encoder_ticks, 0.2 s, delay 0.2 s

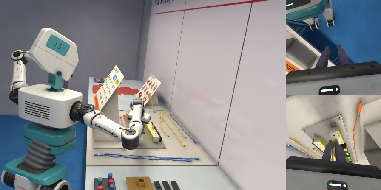R joints 110 111 -93 131 -94 77 -161, 376 -445 105, 53 3 -85, -4 100 0, 13. L joints 141 37 -101 107 -43 99 -114, 319 141 262, -5 0 -100, 7 100 0, 32. Torso joints 292. Base. Camera -1082 -950 752, 91 33 -25, 36 -93 11
3303,3306,995,3539,974,2920,212,13,3652,2471,899,3271,1561,3175,747,32,292,0,0,2048

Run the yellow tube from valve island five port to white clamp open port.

3285,3317,974,3548,953,2888,213,0,3652,2471,899,3272,1561,3175,747,32,292,0,0,2048
